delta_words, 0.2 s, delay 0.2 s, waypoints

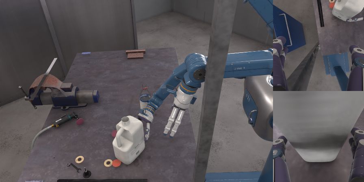R -87 1021 906, -56 42 -71, -78 0 62, 126, tips 0 -76 145, 12 74 147, -12 74 147. L 82 632 622, -34 94 1, 24 8 97, 126, tips 0 75 145, 12 -74 147, -12 -74 147. Camera 1970, -5 62 79, 100 8 0

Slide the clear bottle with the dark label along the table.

R right 30 up 30 away 40 tipaway 7 ccw 6 tipleft 4t500500500i500500500m500500500 L right 0 tipaway 0
